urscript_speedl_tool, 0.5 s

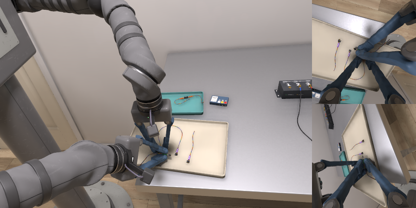R -67 525 438, 54 64 54, -26 74 -62, 1. L -72 529 469, 0 100 0, -100 0 10, 13. Camera 548, -10 61 78, 99 15 0

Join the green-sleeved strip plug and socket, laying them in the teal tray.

speedl(in_tool([0.001, 0.001, -0.001, 0.00, 0.00, 0.00]), a=5) # right
rq_move(255) # right
speedl(in_tool([0.000, -0.001, 0.002, 0.00, 0.00, 0.00]), a=5) # left
rq_move(228) # left
